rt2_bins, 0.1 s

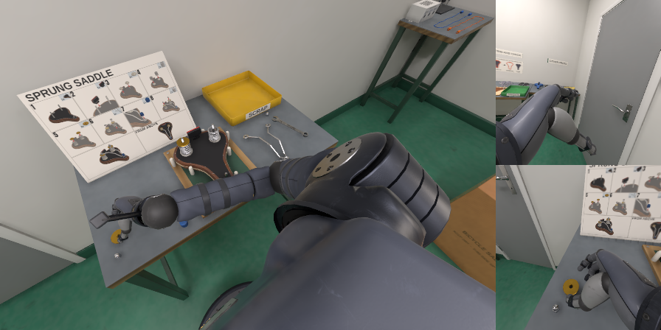R 499 12 854, 19 58 -79, 95 -30 1, 35, tips 15 12 124, 15 82 125, 7 43 74, -10 40 66, -21 39 60. L 503 360 1205, 86 7 -50, -17 -89 -42, 96, tips 15 12 123, 21 -106 124, 4 -106 125, -13 -107 122, -28 -104 102. Base. Head -50 53. Camera 98 -56 1416, 38 -46 -80, -77 -64 0

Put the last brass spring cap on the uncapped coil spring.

0 128 128 128 128 128 128 162 128 128 128 128 128 128 128 128 128 128 128 128 128 128 128 128 128 128 128 128 128 0 128 128 128 128 128 128 128 128 128 128 128 128 128 128 128 128 128 128 128 128
